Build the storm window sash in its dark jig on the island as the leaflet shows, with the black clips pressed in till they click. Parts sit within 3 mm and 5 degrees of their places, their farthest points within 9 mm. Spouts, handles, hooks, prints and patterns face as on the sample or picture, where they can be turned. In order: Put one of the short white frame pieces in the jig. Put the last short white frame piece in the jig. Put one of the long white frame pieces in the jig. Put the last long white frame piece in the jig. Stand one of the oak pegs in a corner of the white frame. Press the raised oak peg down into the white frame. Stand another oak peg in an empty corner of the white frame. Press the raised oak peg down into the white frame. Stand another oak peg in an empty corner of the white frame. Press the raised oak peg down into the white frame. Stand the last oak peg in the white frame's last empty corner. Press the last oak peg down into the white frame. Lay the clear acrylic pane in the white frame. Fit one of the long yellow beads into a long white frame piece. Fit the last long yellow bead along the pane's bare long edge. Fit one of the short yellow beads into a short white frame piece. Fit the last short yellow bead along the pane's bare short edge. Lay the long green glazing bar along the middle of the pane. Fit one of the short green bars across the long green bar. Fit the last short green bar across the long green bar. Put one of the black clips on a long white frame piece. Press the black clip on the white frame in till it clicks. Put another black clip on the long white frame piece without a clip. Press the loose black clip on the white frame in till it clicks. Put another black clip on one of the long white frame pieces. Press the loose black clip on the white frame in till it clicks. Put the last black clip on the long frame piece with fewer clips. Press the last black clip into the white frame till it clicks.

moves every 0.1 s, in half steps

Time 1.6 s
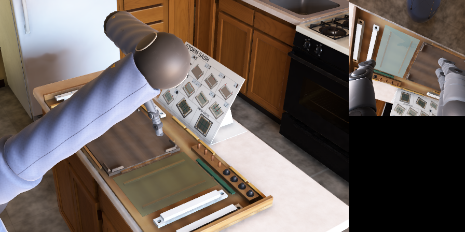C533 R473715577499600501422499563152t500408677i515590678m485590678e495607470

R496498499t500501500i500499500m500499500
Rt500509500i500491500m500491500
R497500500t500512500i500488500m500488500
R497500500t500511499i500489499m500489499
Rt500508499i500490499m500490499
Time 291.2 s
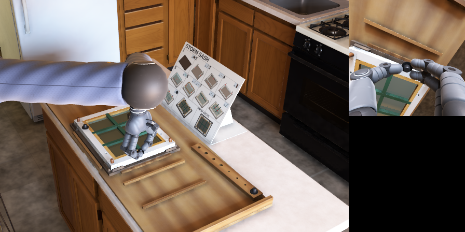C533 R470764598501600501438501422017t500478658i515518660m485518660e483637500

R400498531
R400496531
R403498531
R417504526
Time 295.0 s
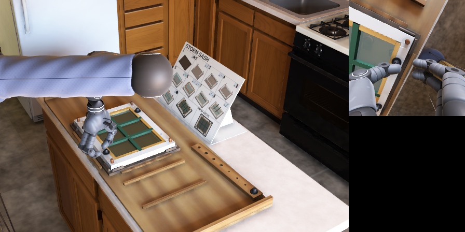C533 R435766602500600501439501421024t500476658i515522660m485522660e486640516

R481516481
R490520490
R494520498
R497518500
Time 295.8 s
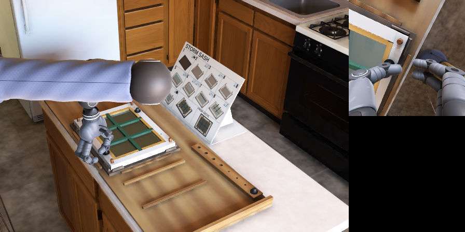C533 R432771598503600504438505421022t500478655i515522660m485522660e486644514

R495528496t500497506
Rt500496507
Rt500496508
R495526496t500495509
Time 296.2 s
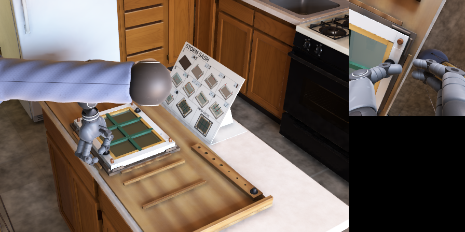C533 R432771598504600505439506421021t500478655i515522660m485522660e486644513

R495516496t500495509
R498504496t500494509
R513486492
R533470485t500495505
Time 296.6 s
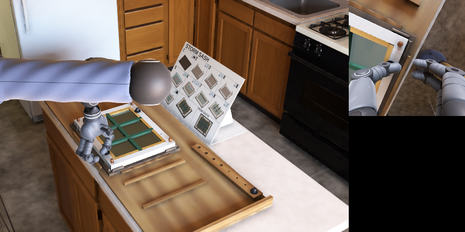C533 R435768597502600503439503421026t500474664i515522660m485522660e486643512

R562472476t500497501e488476432
R583484464t500502496e483484415
R593494461t500503494e481492414
R597496462e480498423
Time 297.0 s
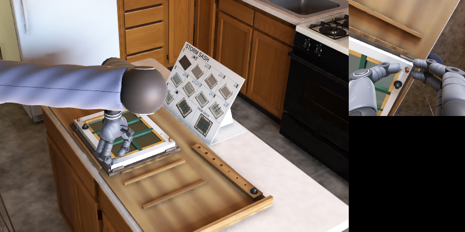C533 R454766589500600501439501421025t500475660i515522660m485522660e482639496

R598498465t500501498e480500429
R598498465e481502441
R598498465e482504450
R598500465e484504454
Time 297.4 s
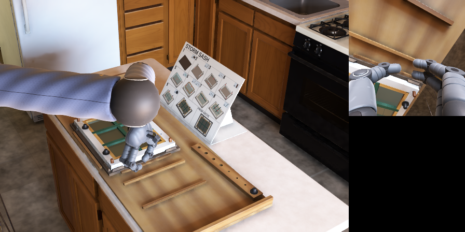C533 R477766581500600501439500421024t500476659i515522660m485522660e478639483

R598500468e488504466
R597500469e491504476
R598500470e493504482
R600500472e498502493
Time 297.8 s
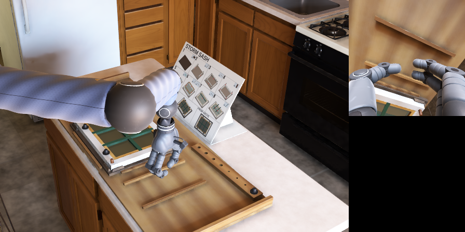C533 R500766574500600501439501421024t500476659i515522660m485522660e476639477

R601502474498502499500
R599504476
R601506477
R600504479
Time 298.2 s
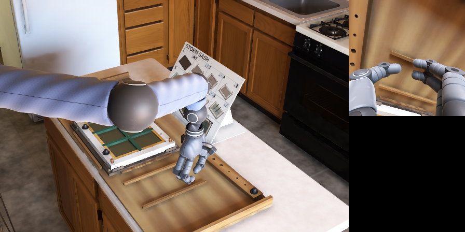C533 R524768569499600501438500421024t500476659i515522660m485522660e477640479

R600504479e512504531
R601506480e515504541
R602506483e518508550
R601506484e518514553
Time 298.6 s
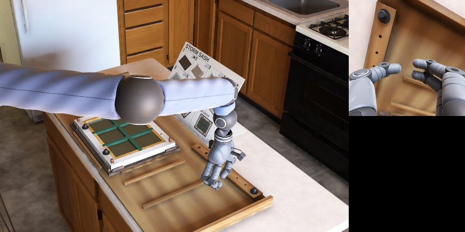C533 R547770564499600501438500421024t500476659i515522660m485522660e480640487

R600506482e520514561
R599506480
R588504485
R574502490
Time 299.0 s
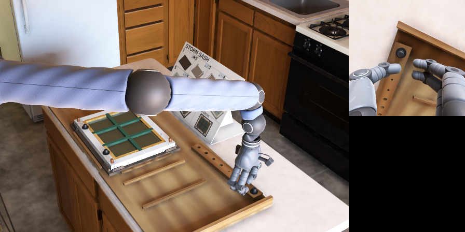C533 R569772560499600501438500421024t500476659i515522660m485522660e484643501

R551500495
R528500496
R510496497
R500496500
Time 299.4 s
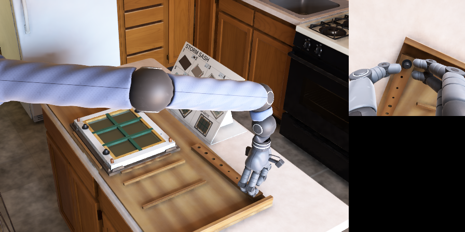C533 R575772559500600501438500421024t500476659i515522660m485522660e485645507

hold
hold
hold
hold
hold
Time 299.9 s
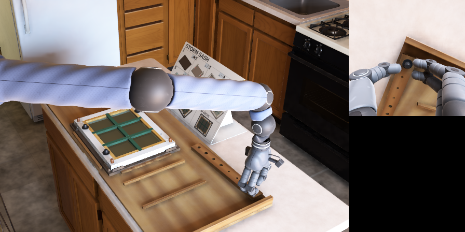C533 R575772559500600500438501421024t500476659i515522660m485522660e485645507

R494506501
R494516501
R496520499
R497516500
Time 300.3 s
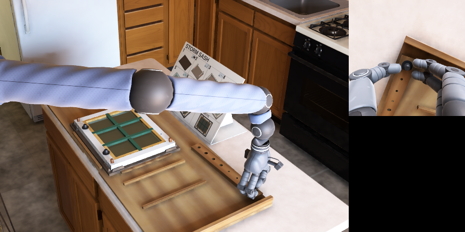C533 R575775559500600500438500421024t500476659i515522660m485522660e485647508

R496508502
R496500502501500498500
hold
Rt500504501i500497501m500497501
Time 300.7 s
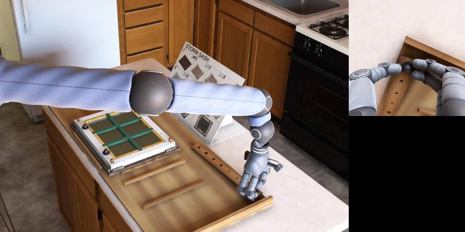C533 R575777559501600501438501421023t500476658i515522659m485522659e485648508

Ri500496501m500496501
Rt500504500i500496500m500496500
Rt500504500i500495500m500495500
Rt500499500i500499500m500500501
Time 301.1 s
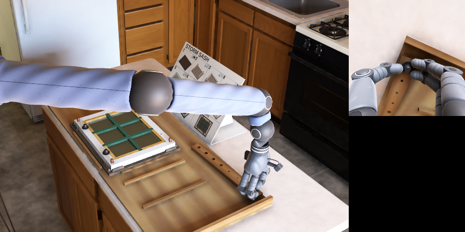C533 R575777560501600501438501421017t500479659i515519660m485519660e485648508

Rt500501499i500498499m500498499
Rt500503497i500497498m500497498
Rt500505497i500496498m500496498
hold
Rt500506498
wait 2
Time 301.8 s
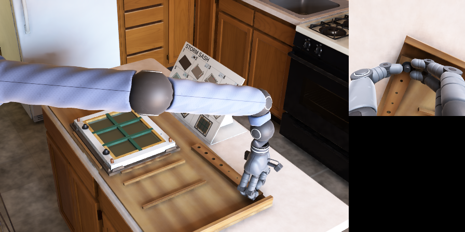C533 R575777560501600501438501421017t500479658i515518660m485518659e485648508

R496490499
R496476499
R493452502
R487432511
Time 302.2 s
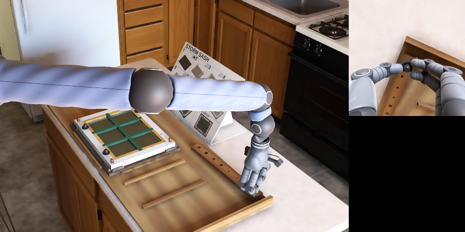C533 R574770560501600501438501421017t500479659i515518660m485518660e485645506

R469428525
R454436543
R439460557
R430484565e500488510
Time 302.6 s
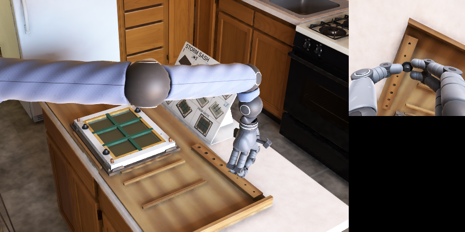C533 R563760570501600501438502421017t500479659i515518660m485518660e484638502

R426494570
R424496573
R422496572
R422496572
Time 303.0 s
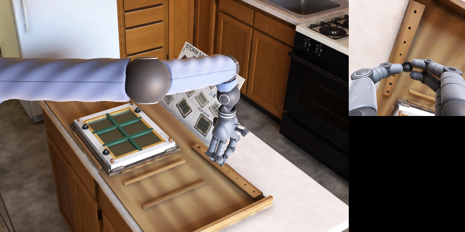C533 R547760586501600501438501422017t500479659i515518660m485518660e484636503

R424496570
R424496573e507502535
R425498572e506498536
R425498572
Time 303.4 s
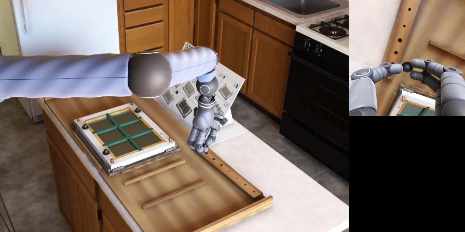C533 R533759600501600501438501422017t500479659i515518660m485518660e485635509

R424498570
R425496572
R422498572
R424498570e505504554
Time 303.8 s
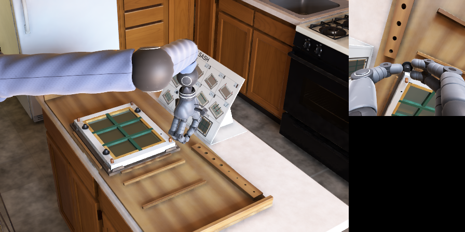C533 R514760618501600501438501422017t500479659i515518660m485518660e486636518

R425496572e504500555
R425496572
R424498570
R429502567
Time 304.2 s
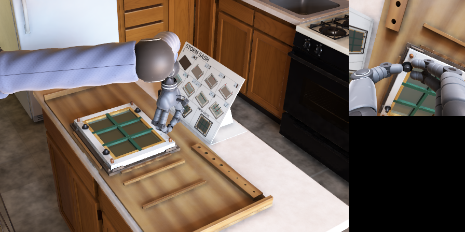C533 R498760634501600501438501422017t500479659i515518660m485518660e486636531

R445520551
R464536533
R481534516e501524523
R492524504e500512510
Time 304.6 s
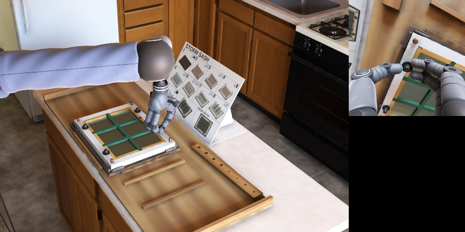C533 R491767640500600500438500422017t500479659i515518660m485518660e486640539

R497510500e500512503
Re500506500
hold
hold
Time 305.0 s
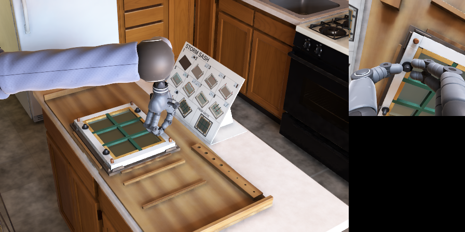C533 R491768640500600501438501421017t500479659i515518660m485518660e486641540

hold
hold
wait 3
R497504500
R497512500503500500500
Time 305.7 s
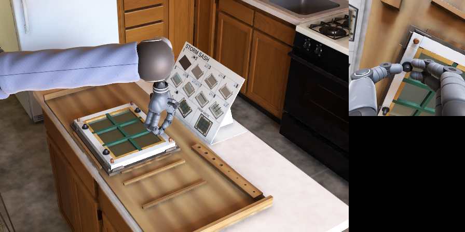C533 R491769640500600501438501422017t500479659i515518660m485518660e486641540

R497514500
R497512500
R497506500
hold
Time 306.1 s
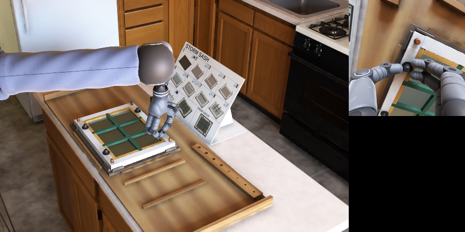C533 R491772640500600502438502422017t500479659i515519660m485518660e487643539

hold
Rt500505497i500497499m500497499
Rt500502499i500499500m500499500
Rt500499500i500501500m500501500
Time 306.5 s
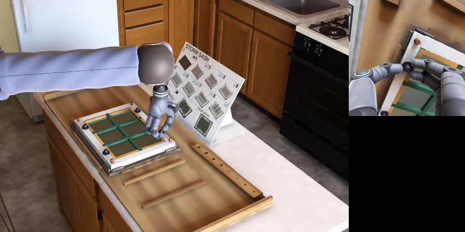C533 R491772640500600502438502422017t500479659i515519660m485518660e487643539

Rt500497500i500502500m500502500
Rt500496500i500503500m500503500
Rt500497500i500503500m500503500
Rt500499500
hold
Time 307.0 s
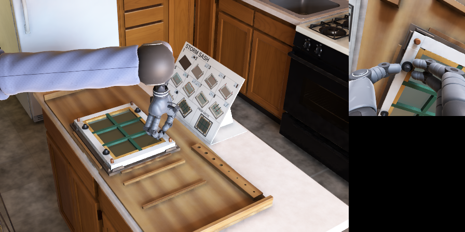C533 R491772640500600502438502422024t500476659i515522660m485522660e487643539

R497496500m500501500
R497488500
R496478499
R488472489
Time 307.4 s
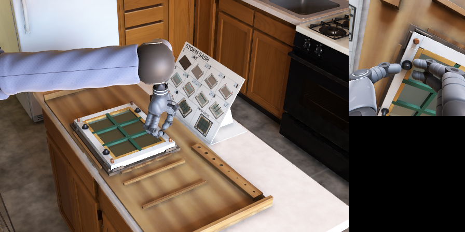C533 R491769640500600502438502421024t500476659i515522660m485522660e487642538

R479470477
R472480467498500499500
R466494462497500500500
R471508469
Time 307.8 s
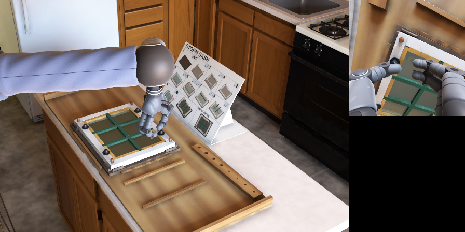C533 R485766632501600502438502422024t500476659i515522660m485522660e487640532

R481516481
R490520493
R496520499
R497518500
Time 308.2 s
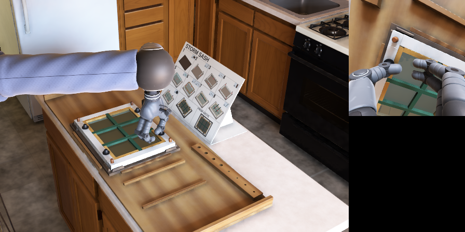C533 R484770631501600502438502422022t500477657i515522660m485522660e487643530

R497524498
R497528498t500498503
R497532498
Rt500497505
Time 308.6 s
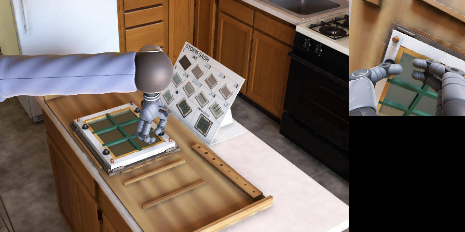C533 R484771631503600504438505422021t500478655i515522660m485522660e487644529

Rt500496506
Rt500496507
Rt500495508
Rt500494508
R495522494t500493508
